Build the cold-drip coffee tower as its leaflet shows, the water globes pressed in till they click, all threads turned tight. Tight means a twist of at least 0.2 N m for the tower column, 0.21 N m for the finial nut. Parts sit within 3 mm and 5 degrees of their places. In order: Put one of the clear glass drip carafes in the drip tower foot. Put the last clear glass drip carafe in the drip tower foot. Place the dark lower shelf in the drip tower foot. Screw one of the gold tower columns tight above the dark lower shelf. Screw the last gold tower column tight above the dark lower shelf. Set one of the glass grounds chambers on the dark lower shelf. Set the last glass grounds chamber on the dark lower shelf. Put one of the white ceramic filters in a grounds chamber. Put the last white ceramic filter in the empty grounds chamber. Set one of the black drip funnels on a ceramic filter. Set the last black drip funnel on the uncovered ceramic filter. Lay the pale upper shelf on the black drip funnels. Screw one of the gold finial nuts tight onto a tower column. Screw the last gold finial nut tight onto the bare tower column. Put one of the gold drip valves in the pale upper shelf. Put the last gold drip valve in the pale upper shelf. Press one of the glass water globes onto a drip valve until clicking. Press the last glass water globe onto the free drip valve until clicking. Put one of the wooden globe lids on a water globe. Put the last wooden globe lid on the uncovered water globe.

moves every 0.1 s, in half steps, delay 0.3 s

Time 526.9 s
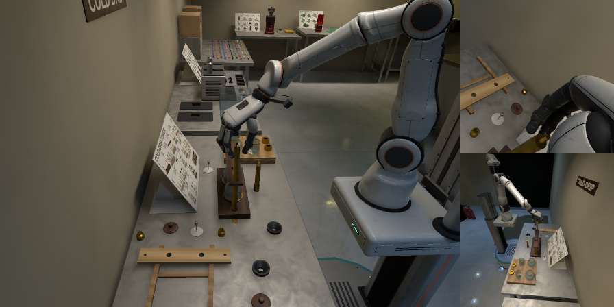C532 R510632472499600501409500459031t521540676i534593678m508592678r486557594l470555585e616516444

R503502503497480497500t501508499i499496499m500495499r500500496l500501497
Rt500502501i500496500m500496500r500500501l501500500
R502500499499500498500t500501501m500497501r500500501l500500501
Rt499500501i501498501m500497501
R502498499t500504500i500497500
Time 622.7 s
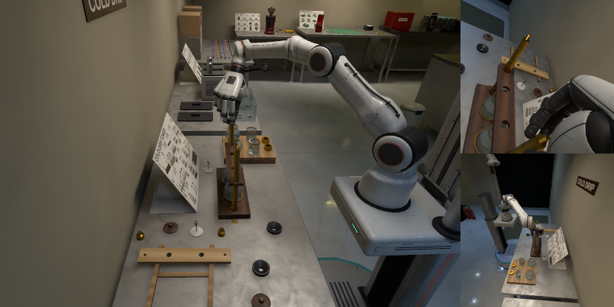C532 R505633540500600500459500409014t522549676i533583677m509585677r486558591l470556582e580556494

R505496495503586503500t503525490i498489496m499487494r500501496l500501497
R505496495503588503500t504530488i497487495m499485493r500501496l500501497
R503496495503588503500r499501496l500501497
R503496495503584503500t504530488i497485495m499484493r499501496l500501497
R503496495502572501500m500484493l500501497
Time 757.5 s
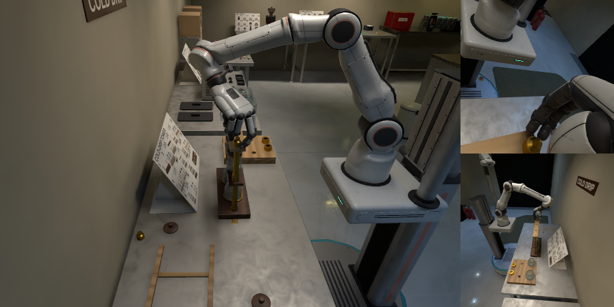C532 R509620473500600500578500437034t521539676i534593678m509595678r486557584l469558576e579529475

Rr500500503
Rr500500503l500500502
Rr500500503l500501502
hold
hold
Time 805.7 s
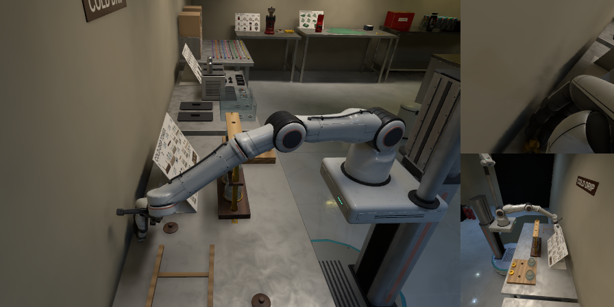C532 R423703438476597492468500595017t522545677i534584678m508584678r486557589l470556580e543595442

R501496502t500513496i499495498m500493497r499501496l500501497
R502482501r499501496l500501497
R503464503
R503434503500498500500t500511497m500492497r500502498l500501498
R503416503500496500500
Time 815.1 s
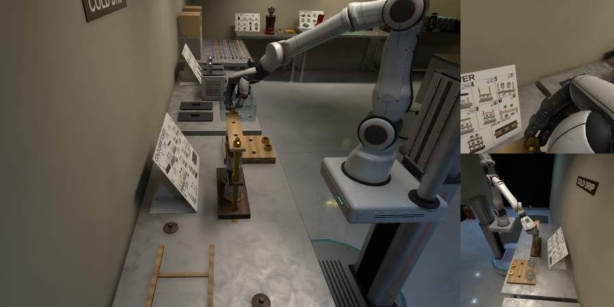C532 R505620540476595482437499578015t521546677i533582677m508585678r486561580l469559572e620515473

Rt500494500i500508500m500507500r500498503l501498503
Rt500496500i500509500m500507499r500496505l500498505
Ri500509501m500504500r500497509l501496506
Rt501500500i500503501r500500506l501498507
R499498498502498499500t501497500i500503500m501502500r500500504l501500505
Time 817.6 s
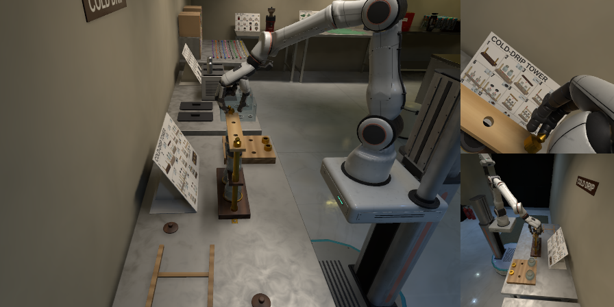C532 R505620539500600502401501486037t521538677i534596678m509596678r486557594l470555585e610518484

R501502502497414497500t500503500i500497500m500497500r499500500l501500500
R500502500497450497500t500505500i500495500m500495500r499500500
R502500499r500500501
Rt500504500i500495500m500495500
Rt500500499i500499500m500499500
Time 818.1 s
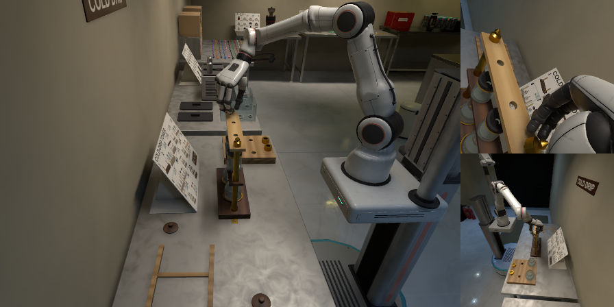C532 R505620540499600502439501421032t521541676i534594678m509594677r486557593l470555584e594527500

Rt501508498i499496499m500496499r500500498l500500498
Rt501519494i498490497m499491496r500500496l500500496
Rt502527491i498486495m499487494r500500496l501500496
Rt502527490i498486495m499487494r500500496l501501496
R501498498500528500500t503530489i498484495m499485494r500500496l501501496
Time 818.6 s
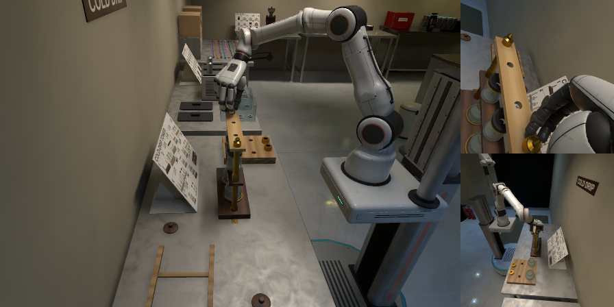C532 R505620540500600501444500417023t522545676i534589678m509590678r486557594l470555584e592529501

R501498496500568500500r500500496
R503496495501590502500t503530488r500501496l500501497
R503498497501590504500t503531488m500486494r500501496l500501497
R501498498501584504500r500501496l500501497
R501498498502572501500
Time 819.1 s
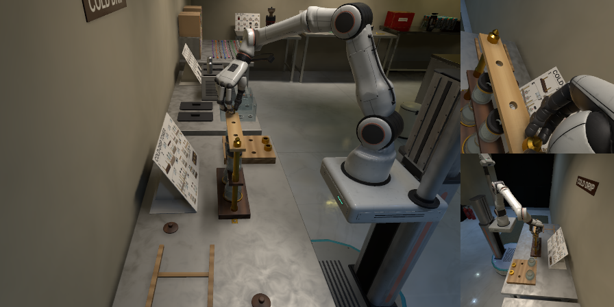C532 R505620539501600500426501432017t522548675i534586677m508587677r486557587l470556578e597525497

R501498498502558501500r499501497l500501497
R501498498502552501500
R501498498502550501500
R501498498504546501500t505530488r500502499l500501499
R501498498504540501500
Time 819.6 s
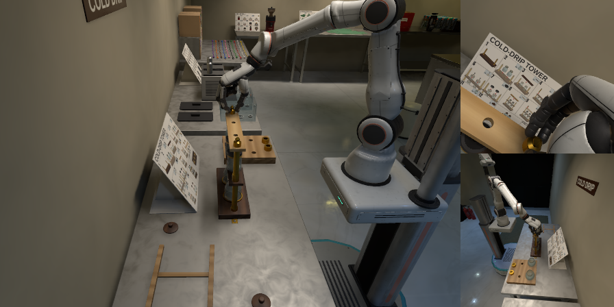C532 R505620539501600499400501498016t521549675i534585677m509588677r486558582l469558574e610518483

R502498499502536499500
R502498499500536500500m499484493r499502499
R502498499502536499500
R501498498502536499500
R501498498502538499500
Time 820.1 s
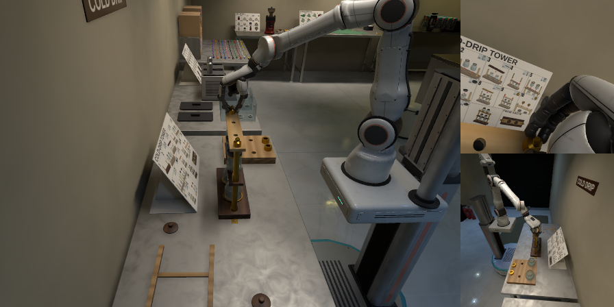C532 R505620539501600500408501539016t521549675i534586678m509588677r486560580l469559572e616516476

R502500499500538500500
R502500499500540500500
R502498499502540499500
R502498499502540499500
R502500499499548498500
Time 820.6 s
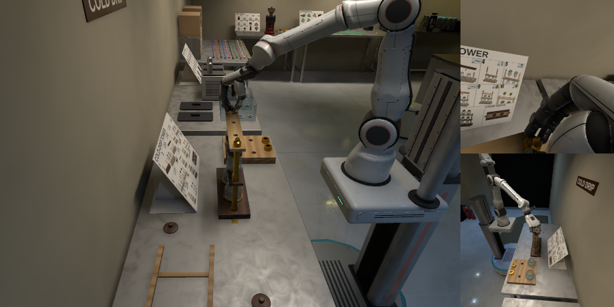C532 R505620538500600499427500568016t521549675i534586678m509588677r485561579l469559572e616516474

R500500500499566498500
R500498500501582498500
R500498500502592499500
R500500500499596498500
R501500502499596498500
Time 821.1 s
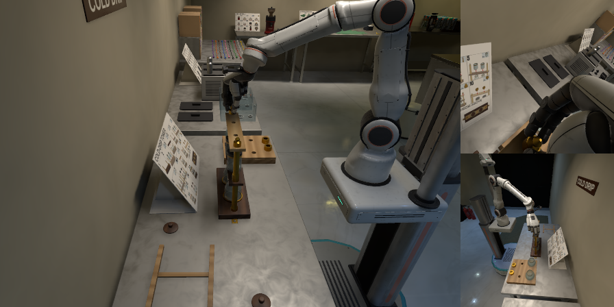C532 R505620538500600499465501594016t522549675i534586678m509588677r485561579l469559572e611517475

R501498502499596498500
R501498502498598499500
R503500503498600499500t505530489i496485494
R503500503498600499500
R502500501496600499500
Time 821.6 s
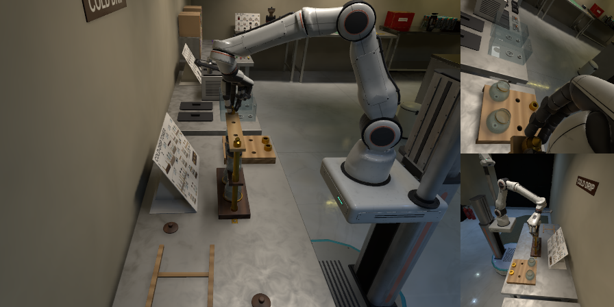C532 R504620539499600501551500586016t522549675i534586678m509588677r485561579l469559572e587525480

R502500501496586499500t503520493i499490496m500491496
R502500499496548499500t500505498i500497499m500498499
Rt500499500i501500500m500501500
R504500499498500501500t500498500i500501500m500501500
Rt500498500i500502500m500502500
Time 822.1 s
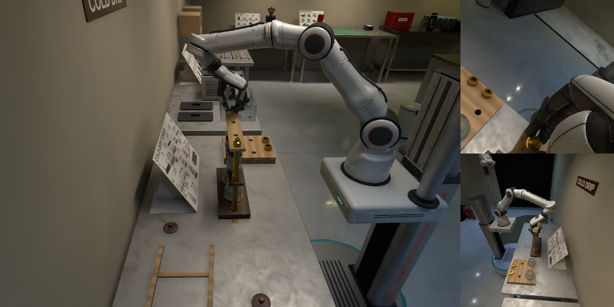C532 R504620540500600501599500513016t523549675i533586678m509587677r485561579l469559572e567542492

Rt500498500i500503500m500502500
R501498498t500494500i500507500m500506500r500499502l500499502
Rt499492501m500504500r501495505l502496504
Rm500503500r500497508l501498506
Rt499497501r500499505l502497506
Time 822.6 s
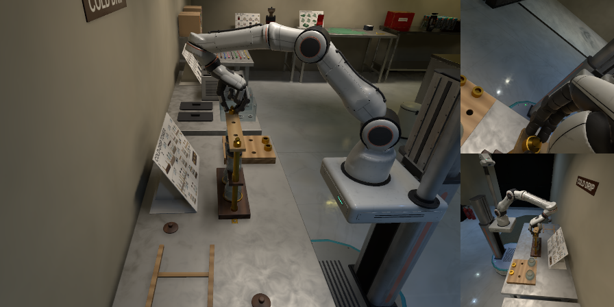C532 R504620540500600500600500506023t522545675i534589678m509590677r485561579l469559572e566544493

Rr500500504l501499508
Rr500500503
Rr500500503l500501504
Rr500500503l500500502
Rr500500503
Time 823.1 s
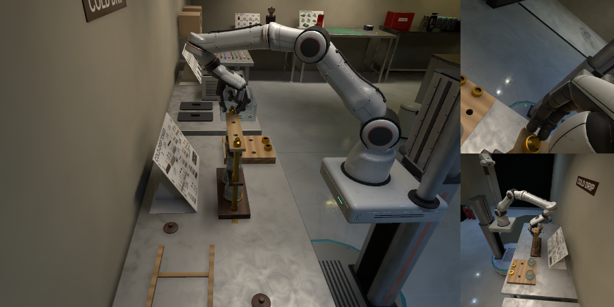C532 R504620539500600500600500507035t521538677i534594678m509595677r486558587l470555580e566544493

R502498499500488500500t500499500i500501500m500501500r500500503
R504498499500452500500r500500503
R503498497500418500500
R502496493500402500500
R503496495502398499500
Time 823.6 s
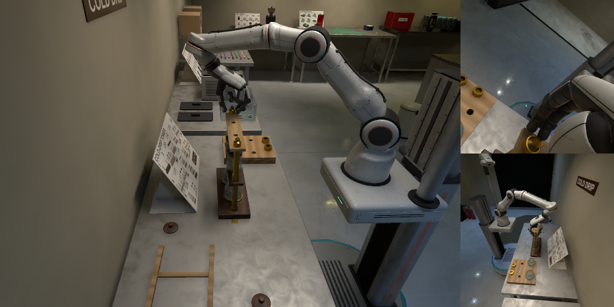C532 R504620540500600500600500510036t521538677i534595678m509595677r486557592l469555584e567543493

R503496495502398501500
R505496495502400501500
R505496496502402501500
R505496496501402502500
R505496496501406502500
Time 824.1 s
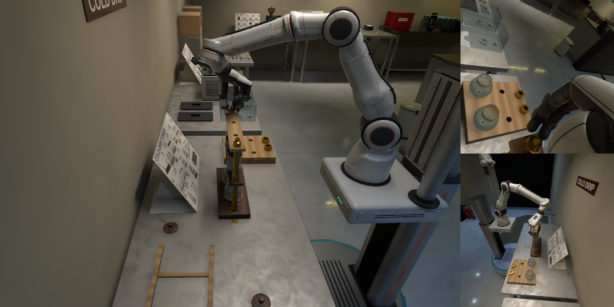C532 R504620539501600499557500582037t521537677i534595678m509596678r486557594l470555585e584527481

R506496498501412504500
R506496498501418504500
R506496500501434504500
R504496501501450504500
R502498501501458502500
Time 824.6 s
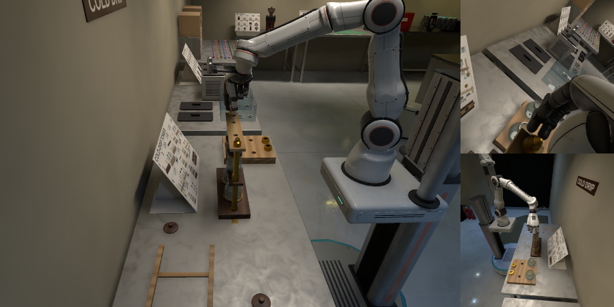C532 R505621538502600499471501596037t521537677i534595678m509596678r486557594l470555585e608517475

R502498501499462502500
R504500501499462502500
R502498501499462502500
R502496501501462502500
R502498501501464502500
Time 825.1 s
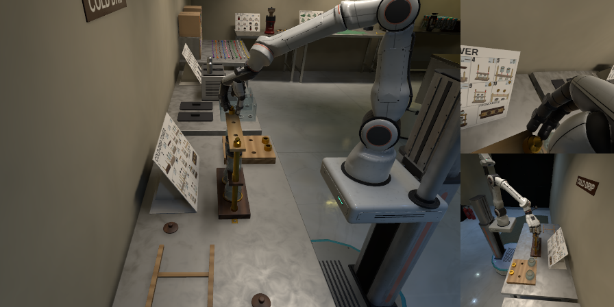C532 R505620538501600500429501571037t521537677i534595678m509596678r486557594l470555585e616516474

R502498501498464501500
R501498502498464501500
R501498502498464501500
R502500501498460501500
R502498501498454501500
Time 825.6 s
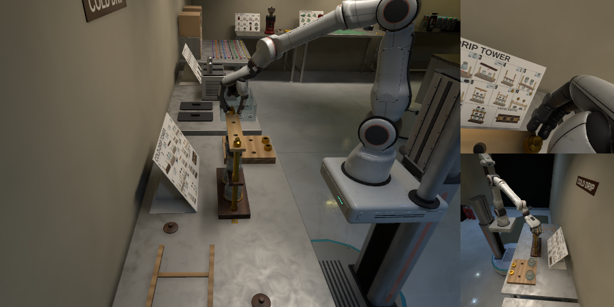C532 R506620538501600501409501542037t521537677i534595678m509596678r486557594l470555585e616516476

R502498501499450502500
R501498502499448502500
R501500502498442501500
R501500502498430499500
R501500502498420499500t500502500m500499500
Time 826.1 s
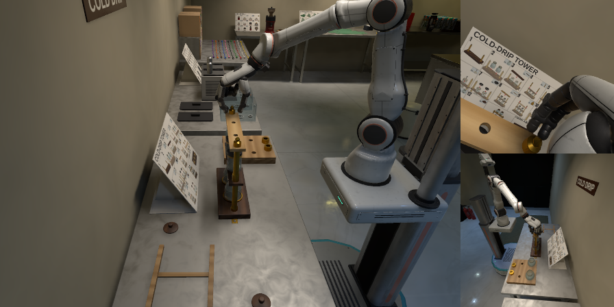C532 R506620539500600501400500503037t521537677i534595678m509596678r486557594l470555585e612517481

R501500502498414499500t500503499
R501502502497406497500t501508498i499497499m500497499r500500497l501501498
R501502502497428497500t500504500i500496500m500496500r500500499l501500500
R501502502495468497500i500492501r500500501
Ri500498501m500497501r500500502
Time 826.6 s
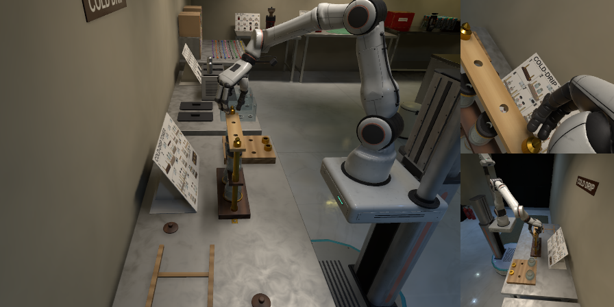C532 R505620539499600502421500439036t521538677i534595678m509595677r486557594l470555585e600523494

R503498497t500503500i500496500m500496500r500500501
Rt500504500i500497499m500496500
R501498498500500500500t500502499m500499499
Rt501510497i499494498m500496498r500500497l500501497
Rt502517494i498491497m500492496r500500496l501500496
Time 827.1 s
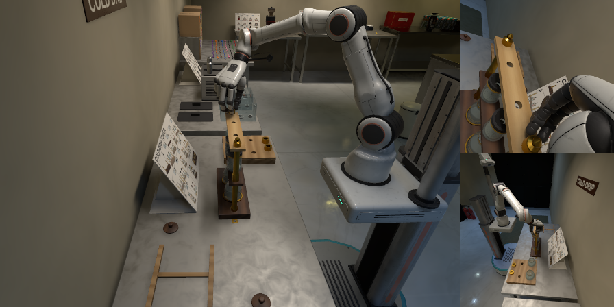C532 R505620540500600500444500417026t521543676i534590678m509590678r486557594l470555585e592529502

R502498499500508500500t502523493i498488497m499490496r500500496l501501496
R503496497500544500500t503529489i498485495m499487494r500500496l501501496
R503496497500580500500t503530489i498484495m499486495r500500496l501501496
R503496497502590501500t503531488i497483494m500486494r500500496
R503496495502588501500r500501496l500501497
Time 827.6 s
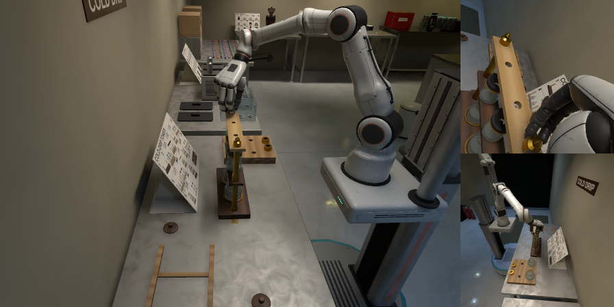C532 R505620540500600500439500421018t522547675i534586678m509587676r486557590l470556581e592529501

R503496495503580503500r500501496l500501497
R503496497503566503500m499485494r499501496l500501497
R503496497503556503500
R501498498502552501500r499501497l500501498
R501498498502550499500
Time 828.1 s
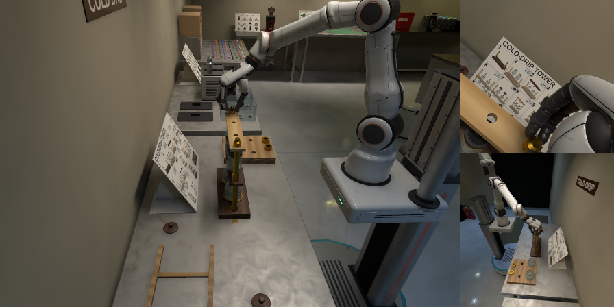C532 R505620539501600499401501487017t520548675i534585677m509587677r486558584l470557575e607519486

R501498498502542499500
R503498497502538501500t506530489r500502499l500501499
R503498497502536499500
R501498498502536499500
R501498498502536499500
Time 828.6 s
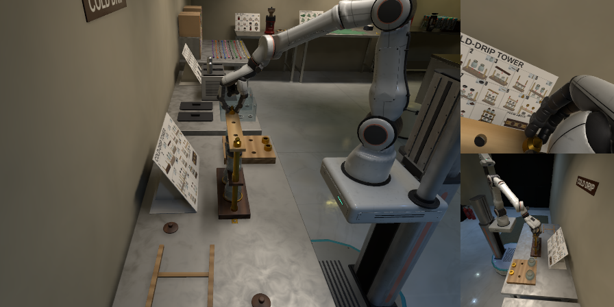C532 R505620539500600499405501532017t520548675i534585677m509587677r486559580l469559573e614516478

R501498498502536499500
R501498498501536498500
R501498498501538498500
R501498498502540499500
R501498498502540499500
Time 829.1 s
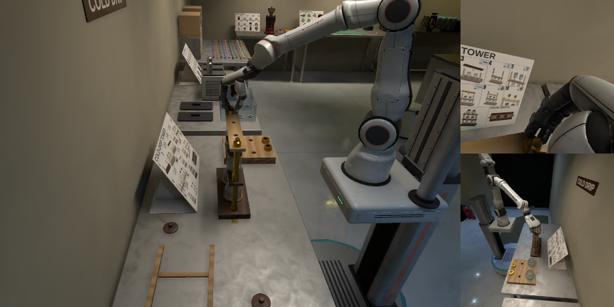C532 R505620538500600499422500562017t521548675i534585678m509587677r486560580l469559572e617516475

R501498498501542498500
R502498499499556498500
R502498499499574498500
R500498500501586498500
R500498500501592498500
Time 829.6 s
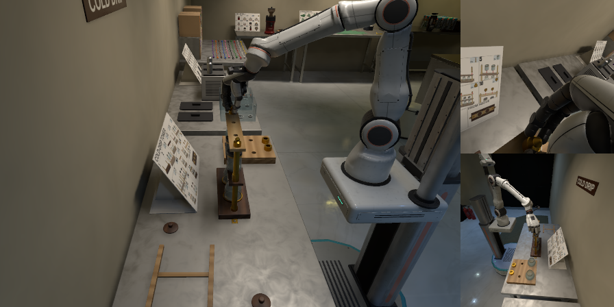C532 R505620538500600499451500587017t521548675i534586678m509587677r486560580l469559572e614516474

R500498500501596498500
R500498500499598496500
R500498500499600496500
R501498502498600499500
R502498501498600499500
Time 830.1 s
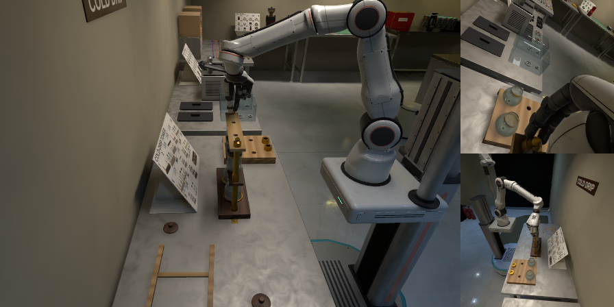C532 R504620539499600500532500595017t522548675i534586678m509587677r486560580l469559572e596521478

R502498501498602499500
R502498501498598499500t504529489i497484494m499486494r500501499
R502498501498572499500t502514496i498492498m500493498r500501500
R502498499498534499500t500499500i500501500m501500500r500499500
Rm500501500r500499500
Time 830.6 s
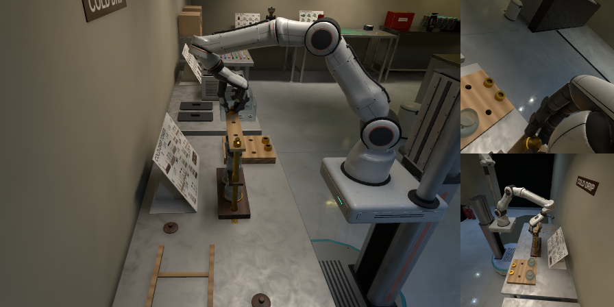C532 R504620539500600501595500530017t522548675i534585678m509587677r486560580l469559572e572537488

Rt500499500i500502500m500501500
Rt500499500i500502500m499502500
Rt500497500i500503500m500503500
Rt500493500i500507500m500507500r500499502l500499502
Rm500505500r500498509l501497508
Rt500495501r500500507l501498506
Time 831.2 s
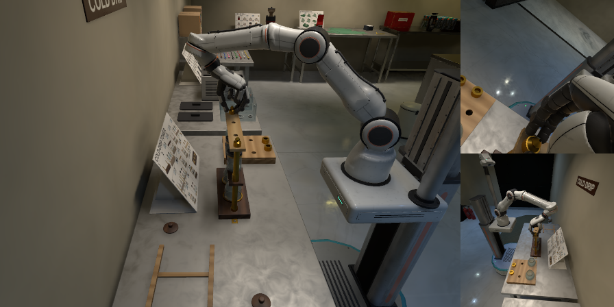C532 R504620540500600500600500506022t521545676i534588678m509589678r486560580l469559572e566544493

Rr500499505l501498508
Rr500500503l501499506
Rl501498504
Rr499500503l500500502
Rr499500503l500500501
